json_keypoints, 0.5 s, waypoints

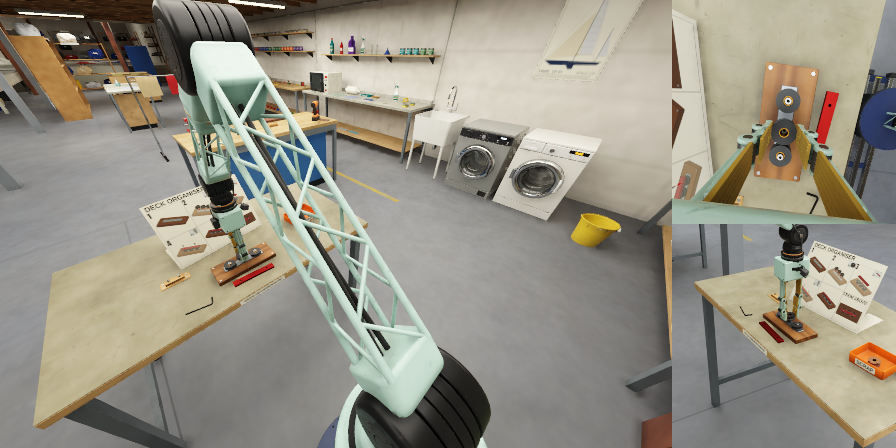R 840 -8 70, 0 0 -100, -100 0 0, 45. Base. Camera 44 152 769, 59 -53 -61, -67 -74 0
{"arm": {"points": [840.5, -8.9, 190.2, 873.0, -8.5, 70.1, 807.5, -8.4, 70.2]}, "base": [0.0, 0.0, 0.000]}

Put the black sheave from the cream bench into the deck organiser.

{"arm": {"points": [840.1, -8.9, 179.1, 868.0, -8.5, 59.1, 812.2, -8.4, 59.1]}, "base": [0.0, 0.1, 0.000]}
